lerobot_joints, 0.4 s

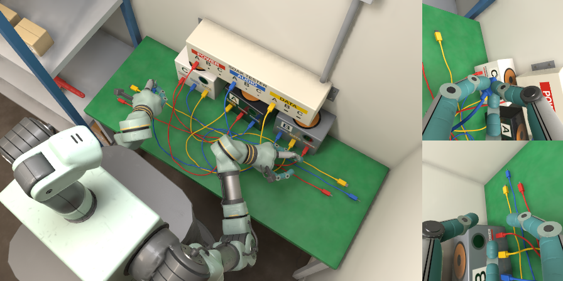R joints 21 10 -44 100 7 -132 -51, 519 -222 158, 56 -67 -49, -27 41 -87, 45, tips 0 -31 146, 26 15 147, -26 15 146. L joints -2 3 -21 140 -3 -117 -106, 419 253 244, 70 47 -53, 44 31 85, 5, tips 0 6 145, 13 -5 146, -10 -4 147. Torso joints 486. Base. Camera 60 -323 1372, 27 26 -93, 63 -77 -3
{"right_j1.pos": 20.8, "right_j2.pos": 9.7, "right_j3.pos": -43.8, "right_j4.pos": 99.6, "right_j5.pos": 6.8, "right_j6.pos": -131.5, "right_j7.pos": -50.7, "right_grip.pos": 32, "right_thumb_x.pos": 0.0, "right_thumb_y.pos": -30.8, "right_thumb_z.pos": 146.5, "right_index_x.pos": 26.0, "right_index_y.pos": 15.4, "right_index_z.pos": 146.9, "right_middle_x.pos": -26.3, "right_middle_y.pos": 14.9, "right_middle_z.pos": 146.4, "left_j1.pos": -1.6, "left_j2.pos": 3.0, "left_j3.pos": -21.2, "left_j4.pos": 140.5, "left_j5.pos": -3.4, "left_j6.pos": -116.6, "left_j7.pos": -105.6, "left_grip.pos": 3, "left_thumb_x.pos": 0.0, "left_thumb_y.pos": 6.0, "left_thumb_z.pos": 145.2, "left_index_x.pos": 13.3, "left_index_y.pos": -4.6, "left_index_z.pos": 146.2, "left_middle_x.pos": -10.2, "left_middle_y.pos": -4.2, "left_middle_z.pos": 146.7, "t1.pos": 485.6, "forward.pos": 0.0, "left.pos": 0.0, "turn_left.pos": 0.0}

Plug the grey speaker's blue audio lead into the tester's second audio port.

{"right_j1.pos": 24.8, "right_j2.pos": 8.6, "right_j3.pos": -34.8, "right_j4.pos": 77.2, "right_j5.pos": 8.1, "right_j6.pos": -125.8, "right_j7.pos": -41.1, "right_grip.pos": 32, "right_thumb_x.pos": 0.0, "right_thumb_y.pos": -31.3, "right_thumb_z.pos": 146.6, "right_index_x.pos": 25.7, "right_index_y.pos": 15.4, "right_index_z.pos": 146.9, "right_middle_x.pos": -26.5, "right_middle_y.pos": 14.9, "right_middle_z.pos": 146.4, "left_j1.pos": 8.6, "left_j2.pos": -1.8, "left_j3.pos": -30.9, "left_j4.pos": 134.6, "left_j5.pos": 0.4, "left_j6.pos": -119.7, "left_j7.pos": -108.8, "left_grip.pos": 0, "left_thumb_x.pos": 0.0, "left_thumb_y.pos": 1.2, "left_thumb_z.pos": 142.1, "left_index_x.pos": -3.1, "left_index_y.pos": -0.4, "left_index_z.pos": 137.7, "left_middle_x.pos": 6.0, "left_middle_y.pos": 1.5, "left_middle_z.pos": 137.5, "t1.pos": 486.4, "forward.pos": -0.1, "left.pos": -0.1, "turn_left.pos": 0.0}
